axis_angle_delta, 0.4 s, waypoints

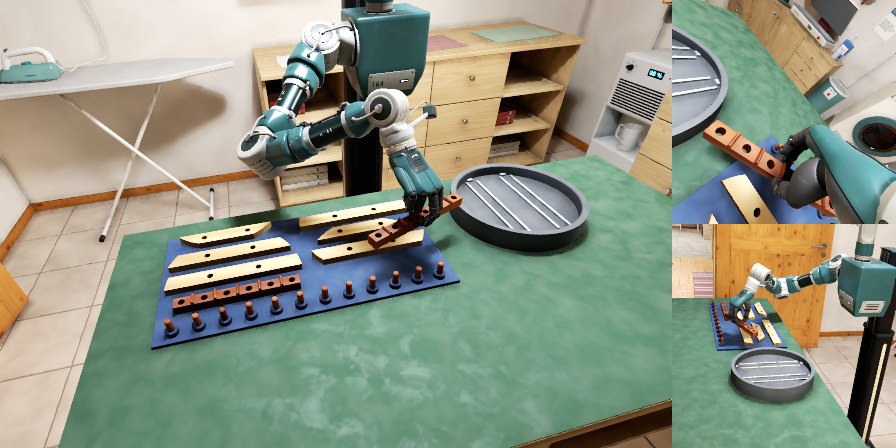R 543 -78 113, -3 -2 -100, 93 36 -4, 19, tips 15 30 124, 24 63 125, 6 64 125, -10 42 56, -22 42 51. Base. Camera 1127 -380 586, -78 17 -61, 24 97 -4

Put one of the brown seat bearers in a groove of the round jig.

position: -2.1 9.1 0.0; rotation: -0.02 0.06 1.00 18.0; gripper: 0.4; thumb: 0.2 1.7 -0.5; index: -0.1 -0.9 -0.3; middle: 0.0 -0.9 -0.3; ring: 0.0 0.0 0.0; little: 0.0 0.0 0.0
base: 0.0 0.0 0.0
